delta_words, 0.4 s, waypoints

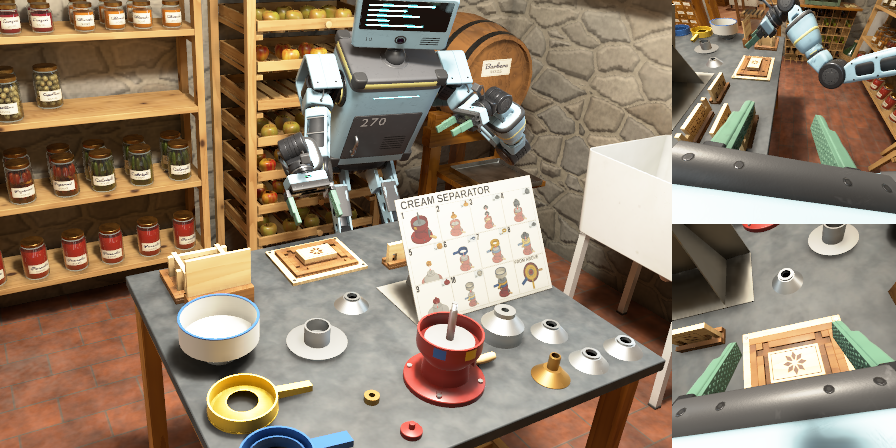R -10 753 1566, 37 65 -67, -88 0 -48, 110. L 376 633 1971, -80 36 -48, -45 16 88, 69. Base. Camera 892, 2 44 90, 100 -5 0

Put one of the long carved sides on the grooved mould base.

R right 0 tipaway 0 L left 6 down 79 near 68 tipaway 7 ccw 1 tipright 3 close 18
